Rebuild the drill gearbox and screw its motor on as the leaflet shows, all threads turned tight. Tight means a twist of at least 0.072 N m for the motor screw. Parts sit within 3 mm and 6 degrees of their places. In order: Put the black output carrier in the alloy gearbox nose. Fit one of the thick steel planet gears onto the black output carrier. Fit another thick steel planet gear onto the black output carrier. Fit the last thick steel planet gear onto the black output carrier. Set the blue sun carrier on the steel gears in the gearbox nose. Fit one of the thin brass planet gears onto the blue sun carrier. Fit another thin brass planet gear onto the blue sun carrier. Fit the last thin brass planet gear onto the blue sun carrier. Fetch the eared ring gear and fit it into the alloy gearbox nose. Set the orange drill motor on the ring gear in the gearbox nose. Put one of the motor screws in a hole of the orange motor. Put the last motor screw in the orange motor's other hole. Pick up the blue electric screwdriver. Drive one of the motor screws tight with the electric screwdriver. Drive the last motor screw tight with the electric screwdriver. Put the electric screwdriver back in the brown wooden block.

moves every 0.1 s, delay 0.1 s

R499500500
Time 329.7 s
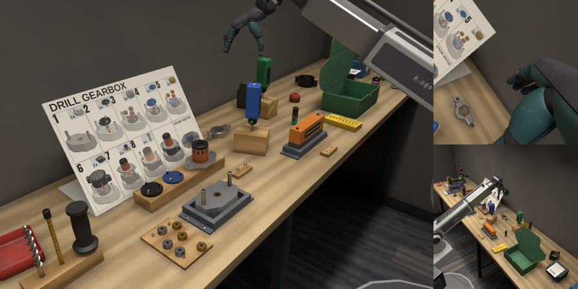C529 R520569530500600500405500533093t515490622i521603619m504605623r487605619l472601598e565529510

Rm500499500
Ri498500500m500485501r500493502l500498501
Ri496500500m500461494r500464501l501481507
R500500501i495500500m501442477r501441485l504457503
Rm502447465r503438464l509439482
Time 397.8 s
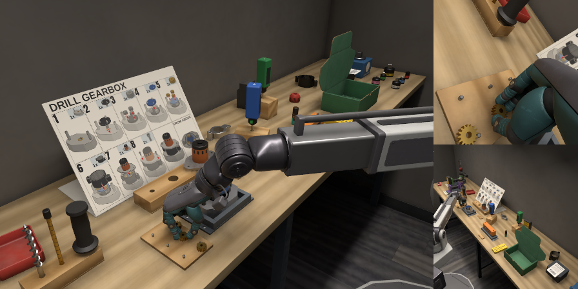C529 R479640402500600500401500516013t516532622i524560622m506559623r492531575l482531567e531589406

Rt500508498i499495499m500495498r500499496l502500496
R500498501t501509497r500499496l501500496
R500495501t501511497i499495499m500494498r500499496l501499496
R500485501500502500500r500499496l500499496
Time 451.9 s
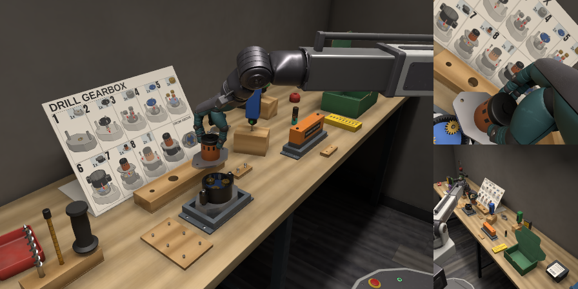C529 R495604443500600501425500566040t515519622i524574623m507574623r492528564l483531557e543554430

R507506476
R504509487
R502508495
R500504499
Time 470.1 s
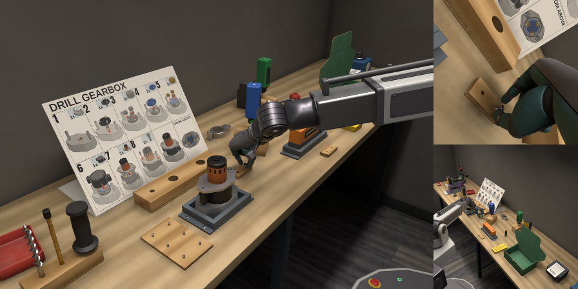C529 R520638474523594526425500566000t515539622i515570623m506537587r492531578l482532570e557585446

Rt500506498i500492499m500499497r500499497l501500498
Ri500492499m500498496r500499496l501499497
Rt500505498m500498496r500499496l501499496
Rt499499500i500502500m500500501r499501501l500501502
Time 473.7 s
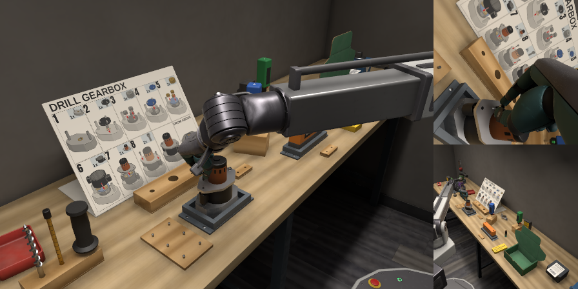C529 R491614421525592530425499566000t516543622i516563622m506535579r492529569l483531561e525566398

R500505501
hold
hold
hold
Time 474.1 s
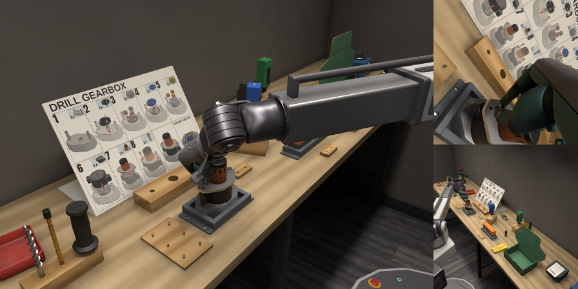C529 R491616420525592530425499566000t516543622i516563622m506535579r492529569l483531561e525567398

R500500501499500501500
R501501502497500502500
R501502502497500503500
hold
R500501501
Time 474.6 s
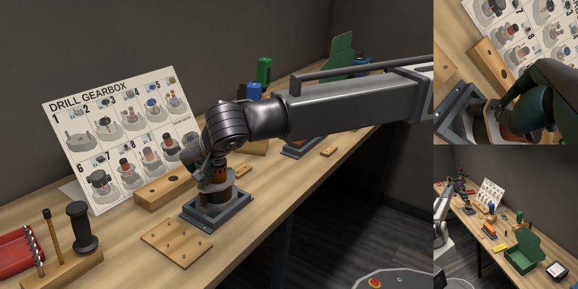C529 R491616421523594527425499566000t516543622i516563622m506535579r492529569l483531561e527567399

R499502501
R499504501
R500505501
R500505501
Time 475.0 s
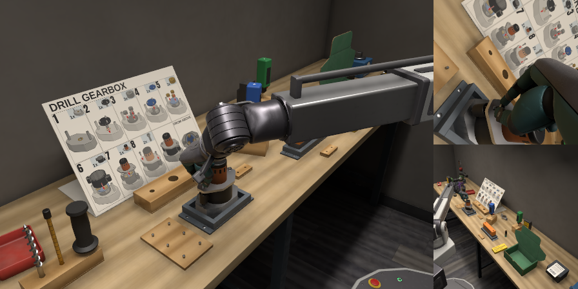C529 R491618421522594527425499566000t516543622i516563622m506535579r492529569l483531561e527568399

R500503501
hold
hold
Rt499506498i500496500
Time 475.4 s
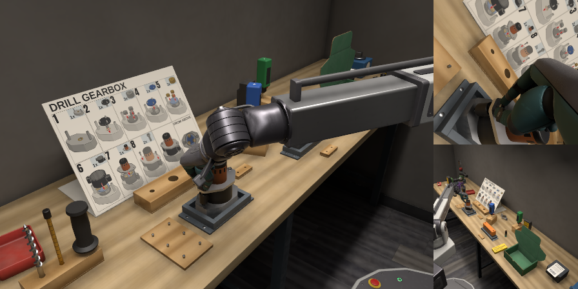C529 R491619420522594527425499566000t516543622i516563622m506535579r492529569l483531561e527569399

Rt500502499i500499500m500500499r500500499
Rt500499500i500500499m500500501r500500499
Ri500501500m500499500r499500500
Rt500499500m500499500r499500500
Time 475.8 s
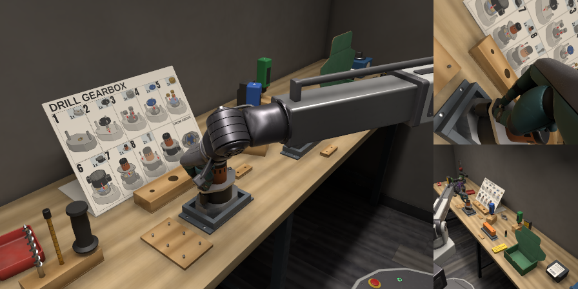C529 R491619420522594527425499566000t516542622i515564622m506535580r492529569l483531561e527569399

Rt500499500i500501500m500500499r500500499
Rt500498500i500503500r500500499
Rt500495500i500504500m500500501r500500502l500500502
Rt499492500i500505500m500500504r500501503l500501506
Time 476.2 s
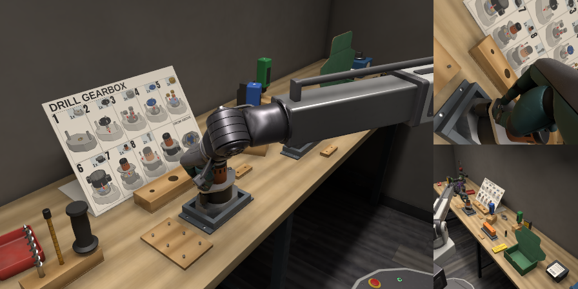C529 R491619420522594527425499566000t516540622i515566623m506535579r492529569l483531561e527569399

Rt499490500m500501506
R500499501m500501505r500501503l500501506
R500495501i499500500r500501503
R500491501i500499500m500500502r500501503l500500504
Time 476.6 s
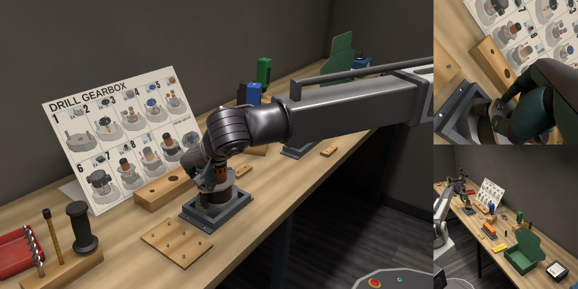C529 R491619420522594527425499566007t515530622i516570623m506536585r492530574l482532567e527569399

R500488501i500498500r500501503l500501502
R500488501i500497500l500501502
R500492501i500497500l500501502
hold
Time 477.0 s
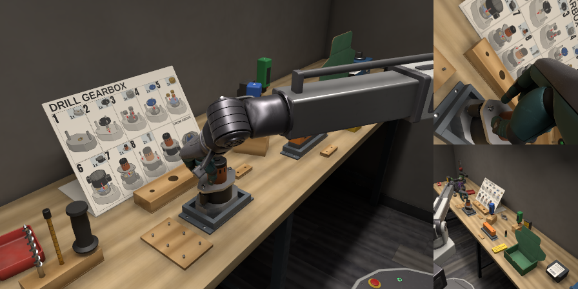C529 R491614420522594527425499566007t515530622i515567623m506536587r492531577l482532569e527565399

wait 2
Rt500499500i500501500
Rt500492502i501510501m499505509
Rt499478503i503524500m498520526
Rt500468501i506531498m499550535
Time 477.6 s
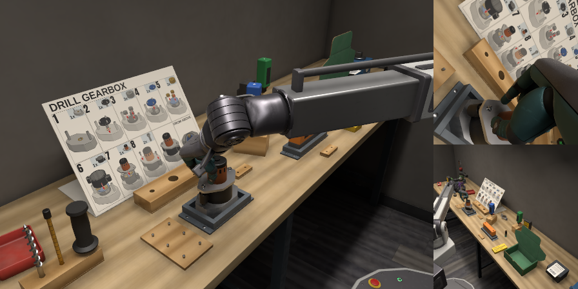C529 R491614420522594527425499566009t515528623i516568623m506537588r492532578l482532570e527564399

Rt500469498i505526496m501559527
Rt501479497i506517496m502544512
Rm502527501
Rt500496499
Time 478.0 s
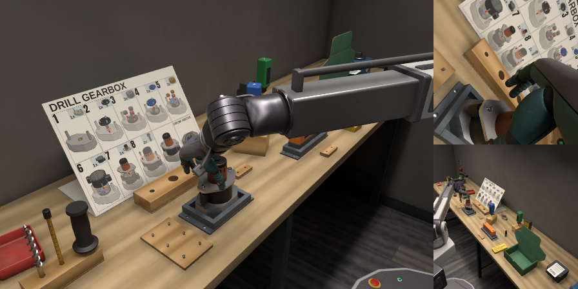C529 R491614420522594527425499566091t515493623i522602620m506596624r492532578l482532570e527564399

hold
R500495503500499500500t500502500i500497501m500496500
R501486505499498500500t500506500i500494502m500491500
R504478512498498501500t500510500i500491503m500489500
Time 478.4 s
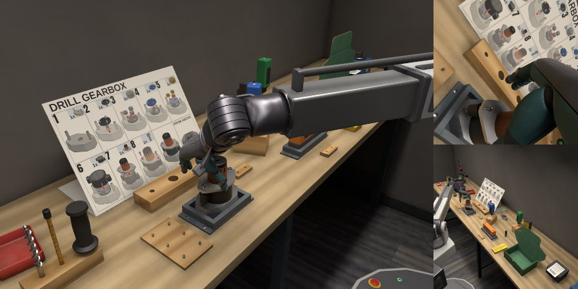C529 R491613421522594527424499565093t515490622i524603619m507604623r492532578l482532570e527564399

R509474523497496502500t500511500i500489503m500490500
R514474533496495502500t500511500i500489502m500490500
R518477542495494502500t500511500i500489501m500490500
R520482546495494502500t500510500i500496501m500496500
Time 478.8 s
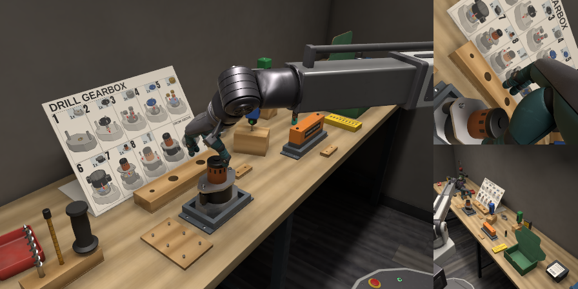C529 R495603429519595524421500561073t515502622i524591623m506590623r492532578l482532570e533554409

R521485549495494503500t500505500i500496500m500496500
R520487549495494503500t500499500
R521488550495494502500t500499500i500497500
R521488550495494502500t500501500
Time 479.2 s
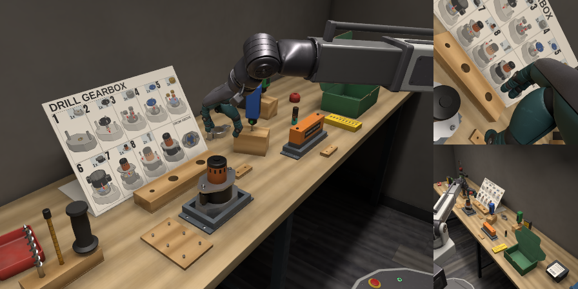C529 R503596449513597518416501554059t515511622i524584623m506584623r492532578l482532570e547548431

R520488550496494503500t500504499i500498500m500497499l501500500
R520488549496494503500t500501500i500501500m500500499
R520488549495494502500t500502500i499500500m500499500
R521488550495494502500t499500500i500501500m500501500
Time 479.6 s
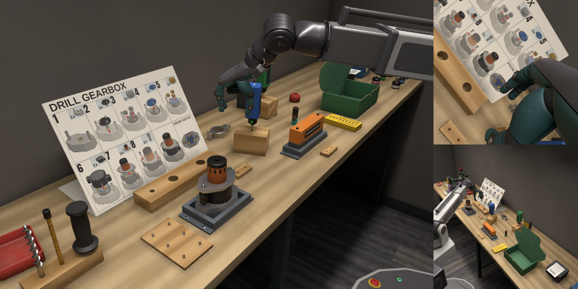C529 R512591470507599512411501545055t515512622i524582623m506582623r492532578l482532570e559543453

R521488550496494503500
R520489548496494503500
R518491545496494502500
R516493540496495501500
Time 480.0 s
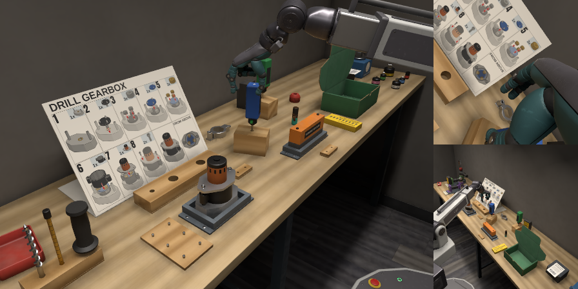C529 R521586490503600505407501536056t515512622i524583623m506583623r492532578l482532570e570540475

R513495533497496501500
R510498526498497501500
R507502519
R504504512499499500500
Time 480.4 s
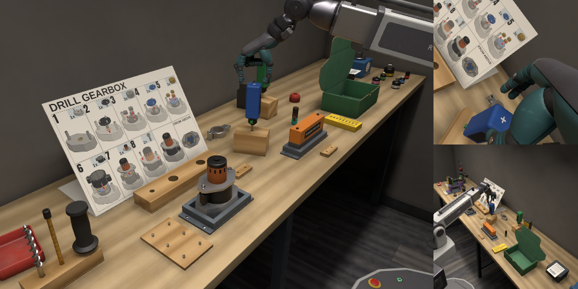C529 R527583505500600500405500530056t515512622i524583623m506583623r492532578l482532570e576538490

hold
hold
hold
hold
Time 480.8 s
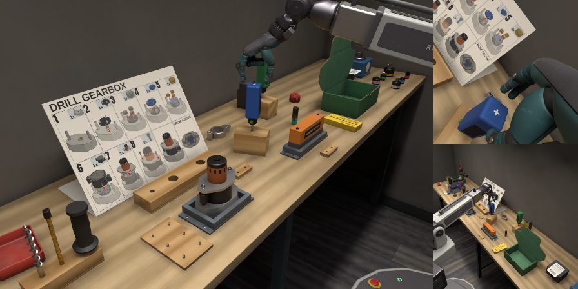C529 R528584508500600500404500529056t515512622i524583623m506583623r492532578l482532570e577539493

hold
R499501500
hold
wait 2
R499508501
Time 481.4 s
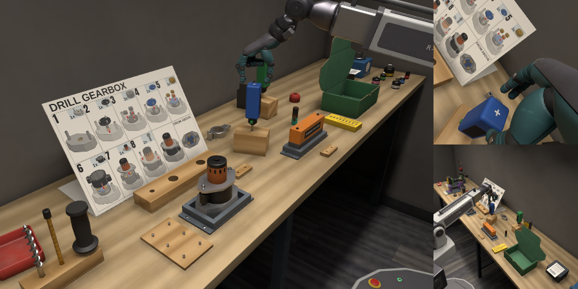C529 R528584507500600500404500529056t515512622i524583623m506583623r492532578l482532570e577539493

R499517501500501500500
R500521501
R500521501t500501500m500499500
R500517501t500505500i500496500m500495500
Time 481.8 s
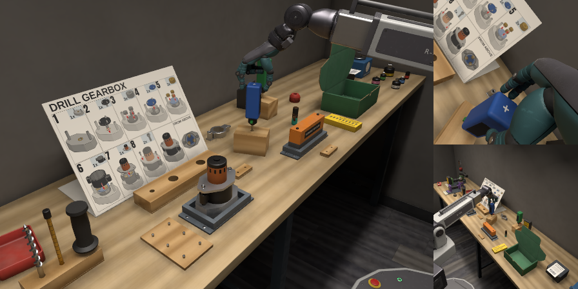C529 R528592507500600500405500530056t515512622i524583623m506583623r492532578l482532570e577545492

R499512500
Rm500495500
R500502501i500497500m500495500
Ri500496500m500495500
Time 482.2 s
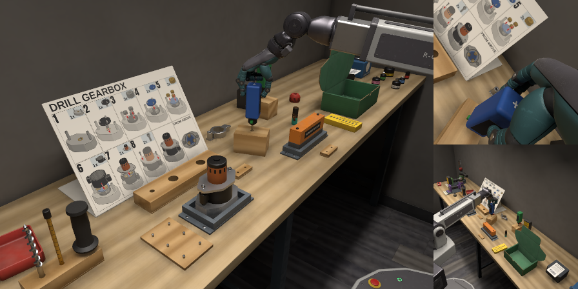C529 R528595507500600500405500530046t515517622i524579623m506577623r492532578l482532570e577548492

Rt500501500i500496500m500495500
Rt500502500i500495500m500495500
Rt500503500i500494500m500501500
Rt500499500i500494500m500501500
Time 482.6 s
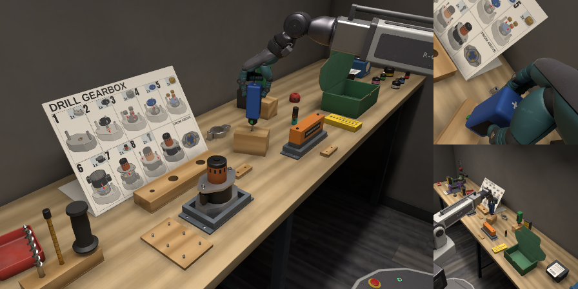C529 R528596507500600500405500530041t515518622i524574623m506573623r492532578l482532570e577548492

Ri500493500
Rt501515497i499492499m500491498r500499498l500500499
Rt503531490i498486497m499484495r500499496l501499497
Rt505542483i497480494m499479492l502499496
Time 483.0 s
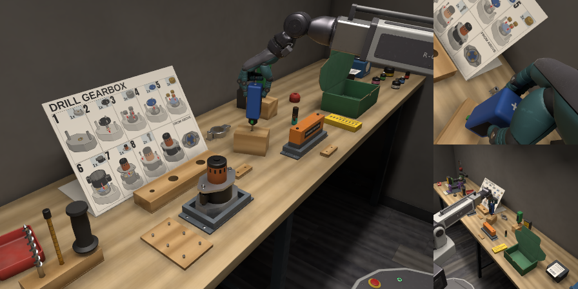C529 R528595507500600500405500530038t515518622i524571623m506571623r492531577l482532570e577548492

Rr500499496l502499496
Rt505540483i498477494m499479492r500499496l502500496
Rr500499496l501499496
R499499501r500499496l501499496
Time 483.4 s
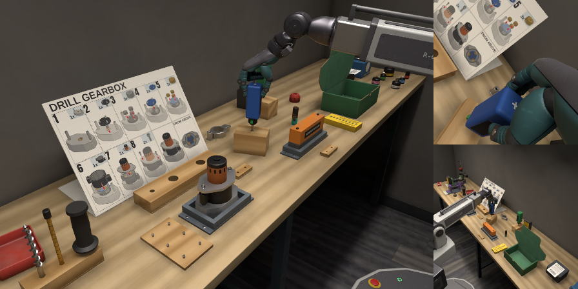C529 R528596507500600500405500530036t515520622i524571623m506571623r492530573l483531564e578548492

R499494500r500499496l501499496
R500487500r500499496
R500479501r500499496l500500498
R500472501r500499496l500501498
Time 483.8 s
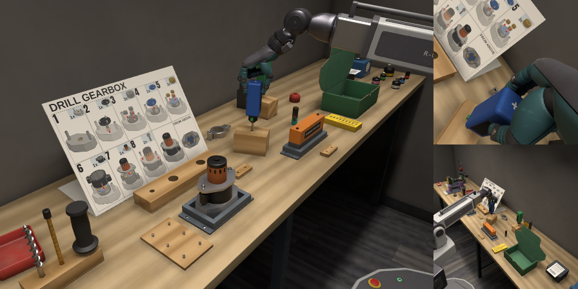C529 R528592507500600500405501530036t515520622i524571623m505571623r492529569l484530560e577546492

R500466501
R498463498r499500497l500501499
R493469482
R488477465
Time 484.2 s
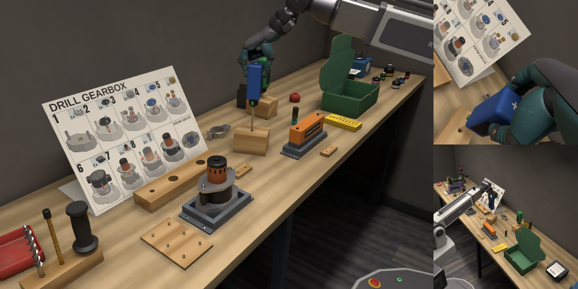C529 R527578506500600500405500530036t515520622i524571623m505571623r492528566l483531557e577535492

R485484455r500501497l501500500
R484489452
R484492452
R484492452
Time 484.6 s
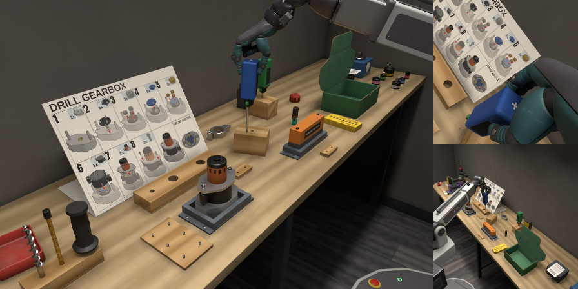C529 R520572484501600500405500530036t515520622i524571623m505571623r492529564l483531557e571528473

R483491452
R483491452
R484492453499500499500
R485493454
